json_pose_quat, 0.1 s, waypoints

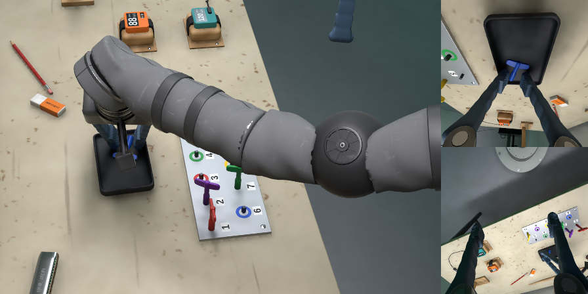R 399 -115 1036, 0 0 -100, -6 100 0, 124. L 709 16 823, 7 -42 -90, 99 16 0, 23. Camera 471 837 1678, 7 -69 -72, -99 -15 5
{"right": {"position": [0.399, -0.115, 1.036], "rotation": [0.000, 0.030, -1.000, 0.000], "gripper": 0.124}, "left": {"position": [0.709, 0.016, 0.823], "rotation": [0.166, 0.631, 0.744, -0.142], "gripper": 0.023}}

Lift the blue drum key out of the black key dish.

{"left": {"position": [0.709, 0.016, 0.820], "rotation": [0.168, 0.626, 0.749, -0.139], "gripper": 0.013}}
